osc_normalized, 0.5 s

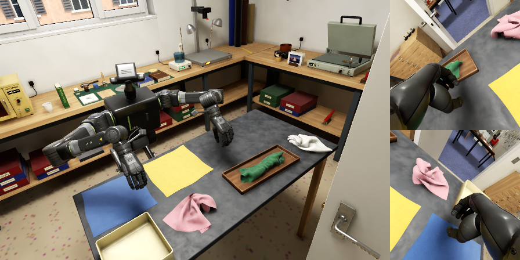R 581 -216 129, 0 0 -100, 100 -1 0, 28, tips 15 25 124, 21 68 125, 4 68 125, -12 69 122, -27 71 110. L 602 215 130, 0 0 -100, -100 0 0, 29, tips 15 -25 124, 21 -68 125, 4 -69 125, -12 -69 121, -28 -71 109. Base. Camera 1318 -406 823, -70 46 -54, 59 80 -8

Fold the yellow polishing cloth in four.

[-0.208, 0.177, -0.152, 0.000, 0.000, 0.000, 0.35, 0.000, -0.006, 0.000, 0.000, 0.000, 0.000, 0.000, 0.006, 0.000, 0.000, 0.000, 0.000, 0.000, 0.000, 0.000, -0.266, -0.168, -0.159, 0.000, 0.000, 0.000, 0.36, 0.000, 0.000, 0.000, 0.000, -0.006, 0.000, 0.000, 0.000, 0.000, 0.000, 0.000, 0.000, 0.000, 0.000, 0.000, 0.000, 0.000, 0.000]
